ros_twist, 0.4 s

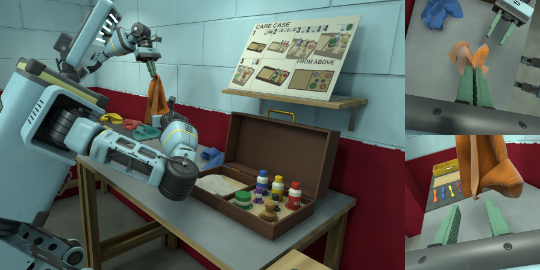R 472 -3 222, 15 98 -13, 99 -15 0, 39. L 520 128 405, 7 -42 -90, -99 -16 -1, 2. Base. Camera -90 -1109 477, 57 78 -25, 81 -58 3

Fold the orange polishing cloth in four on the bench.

right_twist: {linear: {x: 0.019, y: 0.077, z: -0.018}, angular: {x: 0.00, y: 0.00, z: 0.00}}
right_gripper: {position: 0.039}
left_twist: {linear: {x: 0.000, y: 0.000, z: 0.000}, angular: {x: 0.00, y: 0.00, z: 0.00}}
left_gripper: {position: 0.001}
cmd_vel: {linear: {x: 0.000, y: 0.000}, angular: {z: 0.000}}
